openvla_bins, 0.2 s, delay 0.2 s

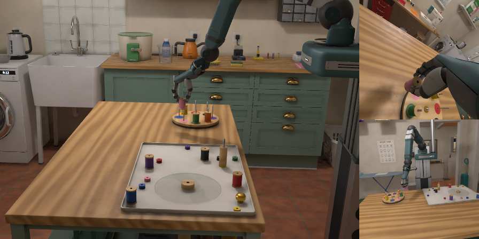R 12 -89 1785, -2 95 30, -87 -17 46, 24, tips 15 27 124, 24 65 126, 6 67 125. Base. Camera 1469, 2 -95 -31

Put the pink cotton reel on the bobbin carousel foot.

130 129 149 127 135 130 25 128 128 128 128 128 128 128 128 128 128 128 128
